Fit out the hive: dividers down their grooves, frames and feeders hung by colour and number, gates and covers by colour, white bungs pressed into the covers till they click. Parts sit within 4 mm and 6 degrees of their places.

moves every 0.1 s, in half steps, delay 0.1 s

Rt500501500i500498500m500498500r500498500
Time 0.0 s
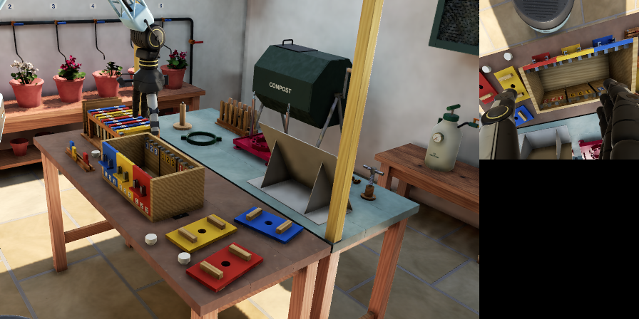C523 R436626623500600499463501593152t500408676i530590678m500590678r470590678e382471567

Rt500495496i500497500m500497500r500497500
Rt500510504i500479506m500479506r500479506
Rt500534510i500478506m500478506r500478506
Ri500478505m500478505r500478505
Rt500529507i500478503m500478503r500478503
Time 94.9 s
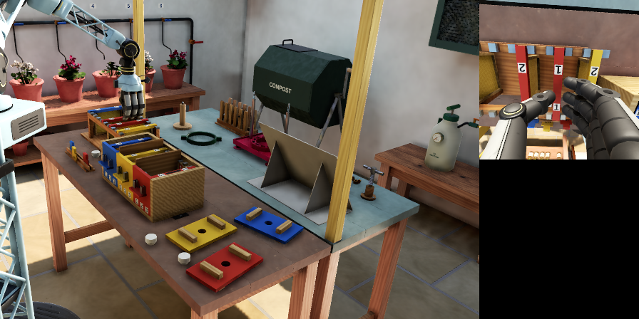C523 R394657731500600499563500422012t500481676i530517678m500517678r470517678e314530673

R501512498
R500524500501502498500
R500528500
R498520499
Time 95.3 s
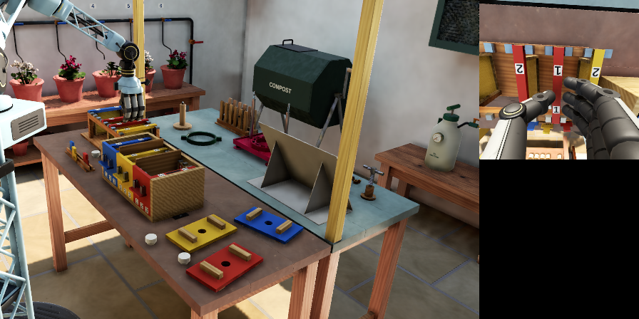C523 R394660731500600500562500422012t500481676i530517678m500517678r470517678e314531674

R501510498
hold
R500500500
hold
Rt500502500i500498500m500499500r500498500
Rt500505500i500495500m500496500r500495500
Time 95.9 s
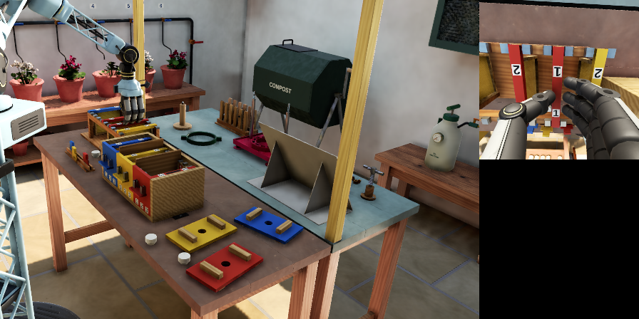C523 R394662731500600500562500422012t500481676i530517678m500517678r470517678e314532674

Rt500505500r500495500
Rt500505500i500495500m500496500r500494500
Rt500506500i500495500m500496500r500494500
Rt500506500i500495500m500496500r500494500
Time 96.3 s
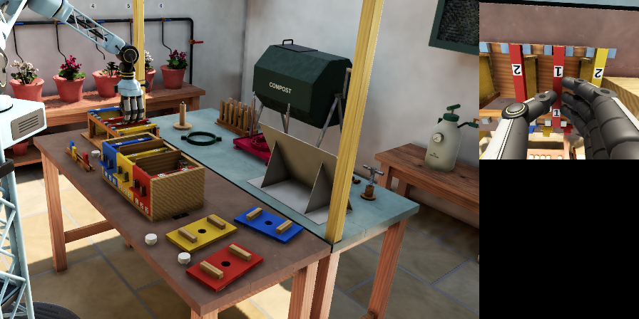C523 R394662731500600500562500422005t500485676i530512678m500513678r470512678e314532674

Rm500496500
Rt500502499i500499500m500500501r500498499
Rt500514493i500493497m500493497r500492496
Rt500526485i500487493m500487493r500486493
Rt500534479i500481491m500482491r500480491
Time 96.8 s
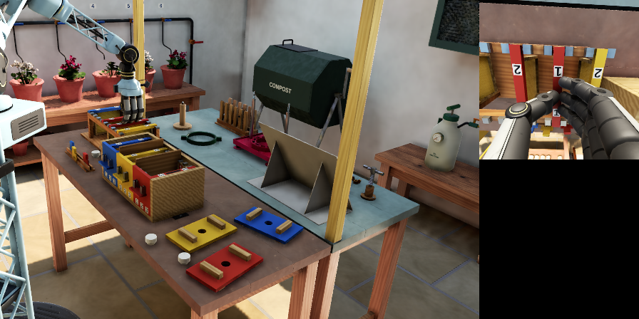C523 R394661731500600500562500422000t500489676i530508678m500509678r470508678e314532674

R500500500e496506502
R500488500e491500498
R500470500500500500500
R501440498
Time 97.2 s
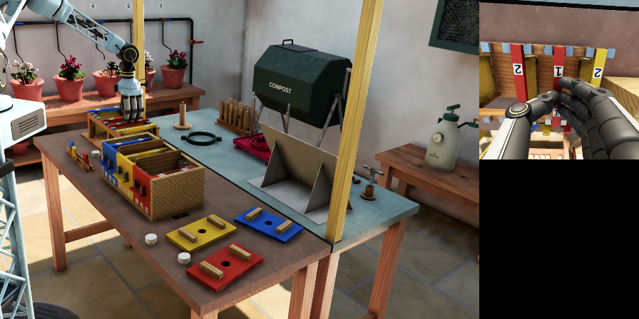C523 R394660731500600500563500422000t500489676i530508678m500508677r470508679e313532674

R503416500r500481490
R502398501e489448476
R499390502e485448473
R500388497e488446470
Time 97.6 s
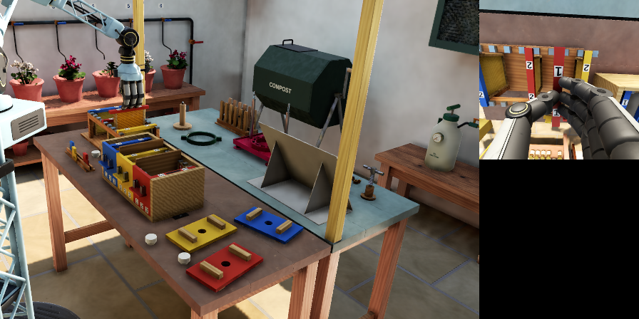C523 R394642731500600500563500422000t500489676i530508678m500508677r470508679e312523670

R506392489e495446468
R522414462
R536442432
R548470410
